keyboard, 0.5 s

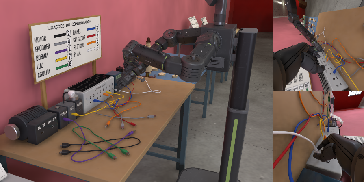R -101 607 1762, -62 75 21, -33 -2 -94, 2, tips 12 30 104, 13 51 106, 6 37 53, -8 36 47, -18 35 43. L -50 410 1444, -51 82 26, -46 0 -89, 18, tips 12 -18 104, 13 -60 106, 6 -37 62, -8 -34 55, -18 -33 50. Base. Camera 652, 1 33 94, 100 -2 0

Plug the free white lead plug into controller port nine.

R> a5 r4 x2 thumb 1 5 -1 index 1 -4 -2 L> x1
